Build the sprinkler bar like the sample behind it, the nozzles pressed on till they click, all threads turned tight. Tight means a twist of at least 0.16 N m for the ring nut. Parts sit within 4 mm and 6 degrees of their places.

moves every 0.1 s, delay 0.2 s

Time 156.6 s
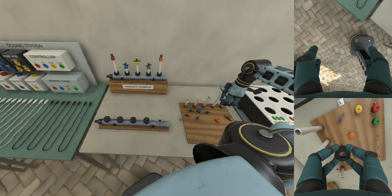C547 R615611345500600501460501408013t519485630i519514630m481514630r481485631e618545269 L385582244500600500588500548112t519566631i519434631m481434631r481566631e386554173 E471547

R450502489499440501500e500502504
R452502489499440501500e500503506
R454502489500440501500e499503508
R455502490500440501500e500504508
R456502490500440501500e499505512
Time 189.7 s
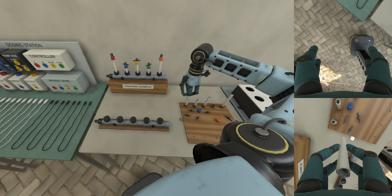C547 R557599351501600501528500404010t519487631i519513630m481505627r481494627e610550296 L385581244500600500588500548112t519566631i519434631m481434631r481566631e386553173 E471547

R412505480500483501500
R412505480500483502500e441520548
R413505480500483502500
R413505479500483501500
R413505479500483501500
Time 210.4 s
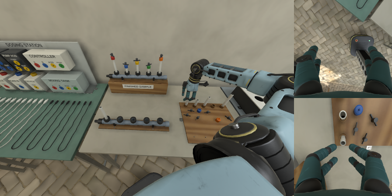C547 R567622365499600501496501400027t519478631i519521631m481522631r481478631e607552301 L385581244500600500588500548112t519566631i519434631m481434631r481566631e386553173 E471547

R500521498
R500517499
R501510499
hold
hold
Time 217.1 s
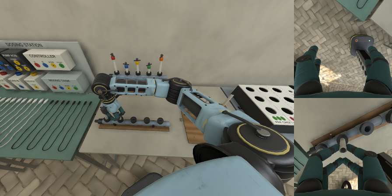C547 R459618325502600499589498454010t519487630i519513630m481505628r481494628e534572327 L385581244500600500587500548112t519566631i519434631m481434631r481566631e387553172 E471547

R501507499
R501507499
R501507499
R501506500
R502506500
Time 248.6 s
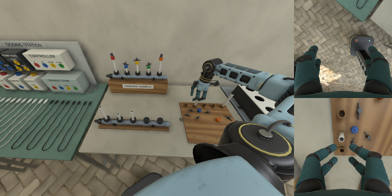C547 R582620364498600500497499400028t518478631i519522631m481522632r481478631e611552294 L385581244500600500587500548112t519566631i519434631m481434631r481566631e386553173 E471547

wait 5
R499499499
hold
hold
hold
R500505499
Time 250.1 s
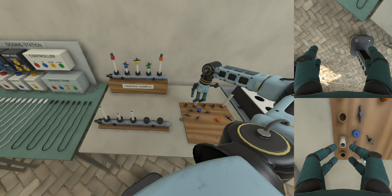C547 R584624365500600500496500400028t518478631i519522631m481522632r481478631e611552295 L385581244500600500587500548112t519566631i519434631m481434631r481566631e386553173 E471547

R500510499
hold
hold
Rt500505500i500495501m500494500r500505501
Ri500490501r500510501
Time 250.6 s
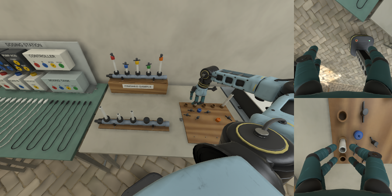C547 R584630364500600500496500400028t518478631i519522631m481522632r481478631e610553296 L385581244500600500587500548112t519566631i519434631m481434631r481566631e386553173 E471547

Rt500505500i500495500m500494500r500505500
Rt500505500i500494500m500494500r500506500
Rt500502500i500496499m500497499r500504499
Rt500507498i500488496m500489496r500512496
Rt500512494i500480491m500482491r500519491
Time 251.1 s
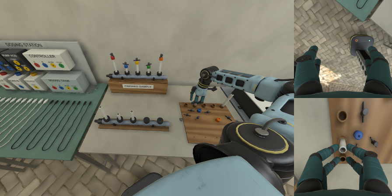C547 R584630364500600500496500400015t518484631i519515631m481515632r481485631e610553296 L385581244500600500587500548112t519566631i519434631m481434631r481566631e386553173 E471547

Rt500515493i500477489m500480490r500520490
Rt500513494i500480490m500487493r500513493
Ri500479490
Ri500479489
Ri500478489m500487493r500513493
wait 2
R500493499m500486493
R500484499
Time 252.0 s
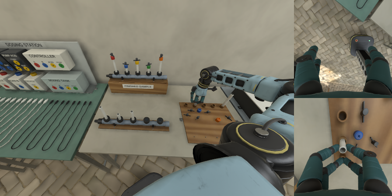C547 R584630364500600500496500400010t518486630i519513631m481506628r481495628e610553296 L385581244500600500587500548112t519566631i519434631m481434631r481566631e386553173 E471547

R500470499
R496460497
R477460489500496500500
R455467479500492500500
R436477470500489499500
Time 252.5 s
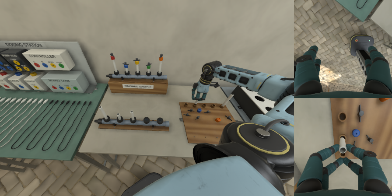C547 R583621364500600500496500400010t518486630i519513631m481506628r481495628e611552294 L385581244500600500587500548112t519566631i519434631m481434631r481566631e386553173 E471547

R427485465500486500500
R423491463499484500500
R422493462499483500500
R421494462499482500500
R421495462499482501500
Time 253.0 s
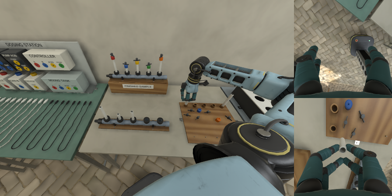C547 R561614354500600501511501401010t518486630i519513631m481506628r481495628e610552296 L385581244500600500587500548112t519566631i519434631m481434631r481566631e386553173 E471547

R421495462499482501500e469511541
R421494461499482501500
R421494461500482501500
R422494462500483501500
R427496464500485501500
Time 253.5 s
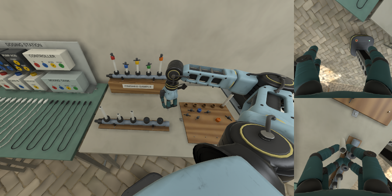C547 R530611340501600500534500406010t518486630i519513631m481506628r481495628e600556310 L385581244500600500587500548112t519566631i519434631m481434631r481566631e386553173 E471547

R434499468500487501500
R449503474500491501500
R464506481500494501500
R479506489
hold
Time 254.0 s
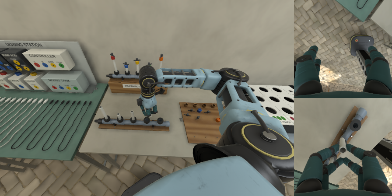C547 R501611326501600500553500415010t518486630i519513631m481506628r481495628e578560325 L385581244500600500587500548112t519566631i519434631m481434631r481566631e387553173 E471547

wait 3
R501500499
hold
hold
R502500499
hold
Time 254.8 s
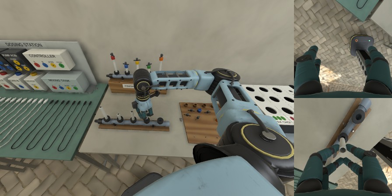C547 R497612325500600500554500416010t518486630i519513631m481506628r481495628e573562327 L385581244500600500587500548112t519566631i519434631m481434631r481566631e387553173 E471547

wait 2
R501500500
R501502500499500500500
R501505500498500499500
R501507499
R501507499498500499500
R501507499
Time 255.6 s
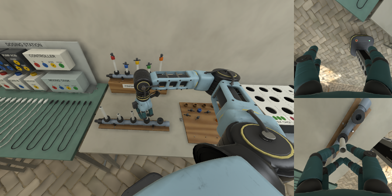C547 R497613325501600499554499416010t518486630i519513631m481506628r481495628e573562327 L385581244500600500587500548112t519566631i519434631m481434631r481566631e387553173 E471547

R501506499
R501506499
R501507499
R501507500
R501507500
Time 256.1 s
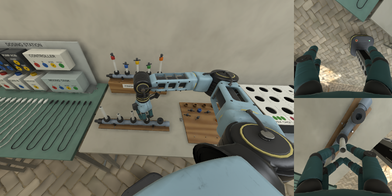C547 R497616324501600498554497416010t518486630i519513631m481506628r481495628e573563327 L385581244500600500588500548112t519566631i519434631m481434631r481566631e387553173 E471547

R501507499
R501507499
R501507499
R501507500
R501507500
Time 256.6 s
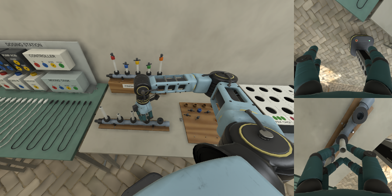C547 R497619324501600498554497416010t518486630i519513631m481506628r481495628e573564327 L385581244500600500587500548112t519566631i519434631m481434631r481566631e387553173 E471547

R501506500
R501506499
R501505499
R501500499i500477488r500514492
hold
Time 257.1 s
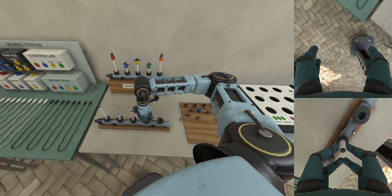C547 R497621325501600498554497416010t518486630i519512631m481506628r481495628e573565327 L385581244500600500587500548112t519566631i519434631m481434631r481566631e387553173 E471547

R501499500
hold
hold
hold
Rt500512495i500479489m500487493r500513493
Rt500505498i500490496m500494497r500506497
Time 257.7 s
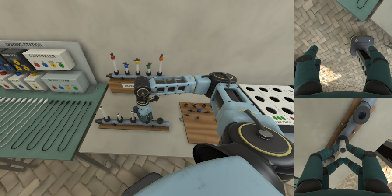C547 R497621324501600498554497416010t518486630i519512631m481506628r481495628e573565326 L385581244500600500587500548112t519566631i519434631m481434631r481566631e387553173 E471547

Rt500499500i500501500m500501500r500499500
Rt500498500i500503500m500503500r500497500
Rt500496500i500504500m500504500r500496500
Rt500491500i500509500m500511501r500488501
Rm500512502r500487502
Rt500497501m500510502r500489502
Rm500506502r500493502
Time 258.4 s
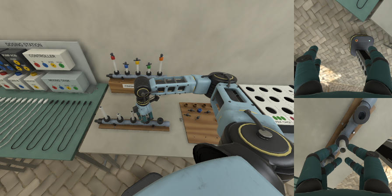C547 R497621324501600498554497416025t518478630i519519631m481514629r481487629e573565326 L385581244500600500587500548112t519566631i519434631m481434631r481566631e387553173 E471547

Rm500504501r500496501
hold
hold
R501504499498497504500t500492500i500508500m500509500r500491500
R502509499495494508500t500491500i500509500m500509500r500490500
R504515499492490513500m500508500
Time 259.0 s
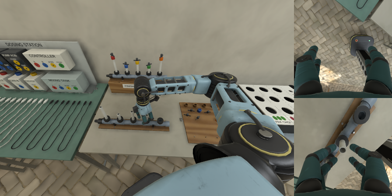C547 R497621324501600498554497416030t518477631i519523631m481523631r481477631e573565326 L385581244500600500587500548112t519566631i519434631m481434631r481566631e387553173 E471547

R505519500491488516500
R505519500493489513500
R503515500496491508500t500506500i500494500m500494500r500506500
R502509499t500503500i500497500m500497500r500503500
R501505499t500510498i500485497m500485497r500515497
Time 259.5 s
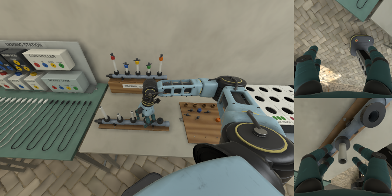C547 R497627324486598487565499424047t518469631i519532631m481532631r481468631e580567323 L385581244500600500587500548112t519566631i519434631m481434631r481566631e386553173 E471547

Rt500506500i500495500m500495500r500505500
Rt500502500i500496500m500496500r500504500
Rt500502500m500499500r500501500
Rt500511496i500483495m500485495r500515495
Rt500520492i500471488m500473488r500527488
Rt500523491i500467484m500471486r500529486
